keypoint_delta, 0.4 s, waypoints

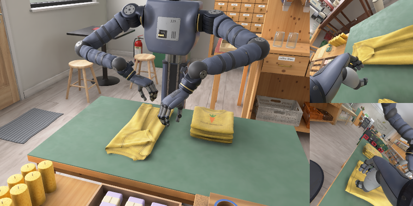R -11 524 1175, 25 97 -7, 93 -26 -25, 29, tips 15 25 124, 21 69 125, 4 69 125, -13 70 122, -28 71 109. L 83 490 888, 9 100 -1, 96 -9 25, 34, tips 15 -23 124, 21 -71 125, 4 -71 125, -13 -72 122, -28 -73 110. Base. Camera 583, 1 43 91, 100 -3 0

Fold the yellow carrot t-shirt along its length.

R486500507500500500498500495t500500500i500500500m500500500r500500500l500499500 L472500501505500499495500501t500500500i500500500m500500500r500500500l500500500 B499500519
